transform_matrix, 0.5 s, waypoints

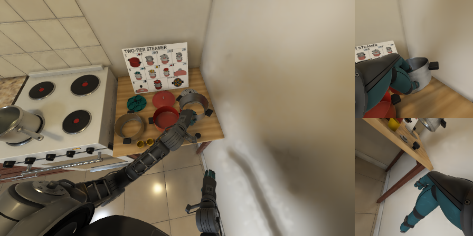R 267 -132 769, 16 -15 -98, 97 20 13, 96, tips 15 -12 123, 21 106 124, 4 106 125, -13 107 122. L 519 65 953, 47 -33 -82, -86 -35 -36, 0, tips 18 -42 123, 21 -55 125, 4 -51 124, -12 -57 120. Base. Head 25 63. Camera 217 27 1531, 41 19 -89, 43 -90 0
right matrix: -0.180 0.970 0.162 0.267 0.968 0.204 -0.149 -0.132 -0.177 0.130 -0.976 0.769; gripper: 0.096; thumb: 0.015 -0.012 0.123; index: 0.021 0.106 0.124; middle: 0.004 0.106 0.125; ring: -0.013 0.107 0.122
left matrix: 0.172 -0.864 0.474 0.519 -0.876 -0.354 -0.328 0.065 0.451 -0.358 -0.817 0.953; gripper: 0.000; thumb: 0.018 -0.042 0.123; index: 0.021 -0.055 0.125; middle: 0.004 -0.051 0.124; ring: -0.012 -0.057 0.120
base: 0.000 0.000 0.000
head: 0.441 1.100

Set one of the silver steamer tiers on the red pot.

right matrix: -0.180 0.970 0.162 0.267 0.968 0.204 -0.148 -0.132 -0.177 0.130 -0.976 0.769
left matrix: 0.469 -0.672 0.573 0.486 -0.761 -0.637 -0.123 0.107 0.447 -0.379 -0.810 0.956; gripper: 0.001; thumb: 0.017 -0.070 0.107; index: 0.019 -0.032 0.113; middle: 0.005 -0.043 0.119; ring: -0.012 -0.055 0.120
